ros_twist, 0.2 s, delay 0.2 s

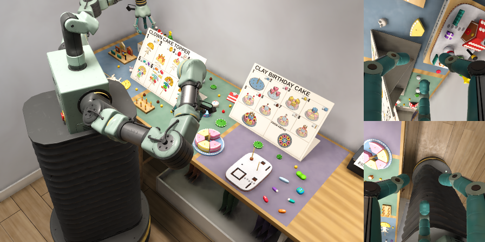R 331 -328 1111, 0 0 -100, -100 -5 0, 53, tips 0 -35 147, 30 17 147, -30 18 146. L 506 571 997, 10 -8 -99, 35 94 -4, 53, tips 0 35 147, 30 -17 147, -30 -17 146. Base. Camera -126 -1161 2018, 34 65 -68, 91 -42 4

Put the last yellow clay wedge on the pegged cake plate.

right_twist: {linear: {x: 0.000, y: 0.000, z: 0.000}, angular: {x: 0.00, y: 0.00, z: 0.00}}
right_gripper: {position: 0.053}
right_thumb: {thumb_x: 0.000, thumb_y: 0.000, thumb_z: 0.000}
right_index: {index_x: 0.000, index_y: 0.000, index_z: 0.000}
right_middle: {middle_x: 0.000, middle_y: 0.000, middle_z: 0.000}
left_twist: {linear: {x: -0.025, y: -0.023, z: -0.159}, angular: {x: 0.00, y: 0.00, z: 0.00}}
left_gripper: {position: 0.054}
left_thumb: {thumb_x: 0.000, thumb_y: 0.000, thumb_z: 0.000}
left_index: {index_x: 0.000, index_y: 0.000, index_z: 0.000}
left_middle: {middle_x: 0.000, middle_y: 0.000, middle_z: 0.000}
cmd_vel: {linear: {x: 0.000, y: 0.000}, angular: {z: 0.00}}
